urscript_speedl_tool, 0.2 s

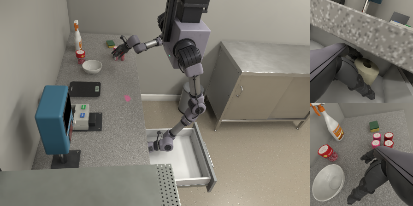R -200 988 1618, -64 68 -35, -14 34 93, 96, tips 15 -12 123, 26 105 124, 5 106 125, -16 106 122, -40 102 103. L 21 1249 970, -71 48 52, 66 18 73, 96, tips 15 9 124, 26 -102 125, 5 -102 125, -11 -40 66, -27 -38 60. Base. Camera 1281, 8 67 74, 99 -13 0

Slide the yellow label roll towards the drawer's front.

speedl(in_tool([0.000, 0.000, 0.000, 0.00, 0.00, 0.00]), a=5) # right
rq_move(0) # right
set_thumb([0.000, 0.000, 0.000]) # right
set_index([0.000, 0.000, 0.000]) # right
set_middle([0.000, 0.000, 0.000]) # right
set_ring([0.000, 0.000, 0.000]) # right
set_little([0.000, 0.000, 0.000]) # right
speedl(in_tool([0.000, 0.000, 0.000, 0.00, 0.00, 0.00]), a=5) # left
rq_move(34) # left
set_thumb([0.000, -0.034, 0.000]) # left
set_index([-0.004, 0.032, 0.000]) # left
set_middle([0.000, 0.029, 0.000]) # left
set_ring([0.000, 0.000, 0.000]) # left
set_little([0.000, 0.000, 0.000]) # left
set_base([0.000, 0.000, 0.00])
